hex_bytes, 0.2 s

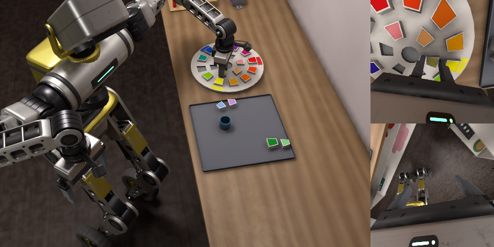R -262 880 531, 0 100 0, -52 0 -85, 110. L 120 1142 1173, 1 100 0, -35 0 -94, 34. Base. Camera 1172, -2 78 63, 100 3 0

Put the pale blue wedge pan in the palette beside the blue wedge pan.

80080080080080080000080480E7688007FF80F9FF800800800
